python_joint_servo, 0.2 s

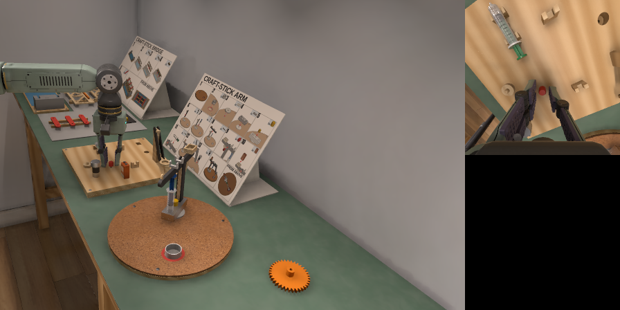R joints -76 97 85 111 82 92 100, 661 162 29, 0 0 -100, 71 -71 0, 24. Torso joints 608. Base. Camera 82 -665 560, 74 51 -44, 61 -78 13
arm.servo_j([-1.330, 1.689, 1.482, 1.929, 1.429, 1.607, 1.748])
arm.gripper.move(0.024)
torso.move(0.608)
base.move(0.000, 0.000, 0.000)

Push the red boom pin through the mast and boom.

arm.gripper.move(0.007)
